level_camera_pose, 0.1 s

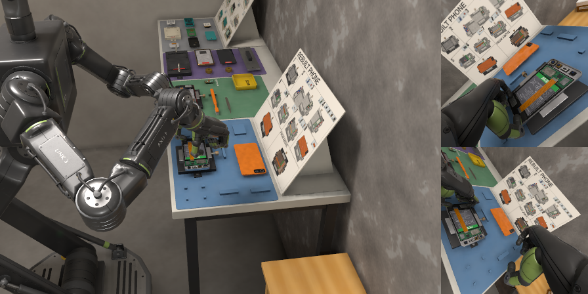R -34 725 1041, 0 100 0, 79 0 62, 25, tips 17 19 107, 17 74 108, 6 43 74, -10 41 66, -22 40 59. L -94 841 1274, 1 100 -1, -100 1 1, 24, tips 16 -20 107, 17 -74 107, 6 -44 74, -10 -40 66, -21 -39 60. Base. Camera 868, 0 56 83, 100 1 0
R491681510500600500579500562025t500500500i500500500m500500500r500500500l500500500 L476710568501600499400501501024t500500500i500500500m500500500r500500500l500500500 B500500500

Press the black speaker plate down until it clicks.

R492681510500600500579500562025l500500499 L476711569501600500400501501024t500499500i500501500r500500499
